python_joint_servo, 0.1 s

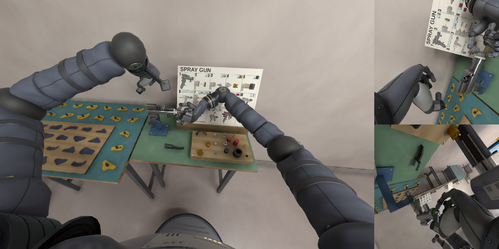R joints 63 11 -59 59 130 -85 161, 534 109 1019, 0 100 7, -87 3 -49, 6, tips 17 31 107, 19 60 109, 7 44 65, -10 41 58, -22 40 53. L joints 91 46 -70 117 52 -101 29, 549 226 1122, 17 50 -85, -94 33 0, 18, tips 17 -24 106, 17 -70 107, 6 -43 75, -10 -40 66, -22 -39 60. Torso joints 684. Base. Camera 129 9 1394, 67 8 -74, 12 -99 0
right.servo_j([1.108, 0.192, -1.030, 1.037, 2.273, -1.492, 2.807])
right.gripper.move(0.006)
right.move_thumb(0.017, 0.031, 0.107)
right.move_index(0.019, 0.060, 0.109)
right.move_middle(0.007, 0.044, 0.065)
right.move_ring(-0.010, 0.041, 0.058)
right.move_little(-0.022, 0.040, 0.053)
left.servo_j([1.591, 0.805, -1.221, 2.036, 0.910, -1.758, 0.513])
left.gripper.move(0.018)
left.move_thumb(0.017, -0.024, 0.106)
left.move_index(0.017, -0.070, 0.107)
left.move_middle(0.006, -0.043, 0.075)
left.move_ring(-0.010, -0.040, 0.066)
left.move_little(-0.022, -0.039, 0.060)
torso.move(0.684)
base.move(0.000, 0.000, 0.000)

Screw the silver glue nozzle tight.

right.servo_j([1.109, 0.190, -1.030, 1.034, 2.274, -1.491, 2.807])
right.gripper.move(0.012)
right.move_thumb(0.018, 0.027, 0.107)
right.move_index(0.018, 0.065, 0.109)
right.move_ring(-0.010, 0.041, 0.059)
right.move_little(-0.021, 0.040, 0.053)
left.servo_j([1.591, 0.804, -1.221, 2.034, 0.909, -1.758, 0.513])
left.gripper.move(0.017)
left.move_ring(-0.010, -0.040, 0.067)
left.move_little(-0.021, -0.039, 0.060)
base.move(0.000, 0.000, 0.001)
